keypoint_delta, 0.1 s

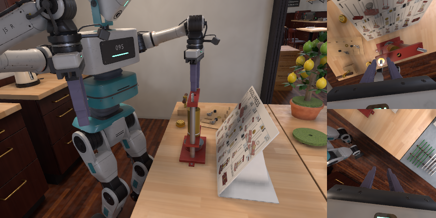R -219 222 477, 0 100 0, 27 0 -96, 42. L 123 286 867, 0 100 0, -38 0 -92, 39. Base. Camera 571, -2 41 91, 100 6 0

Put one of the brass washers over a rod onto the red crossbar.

R500500500 L501476502500501499499501499 B500500500
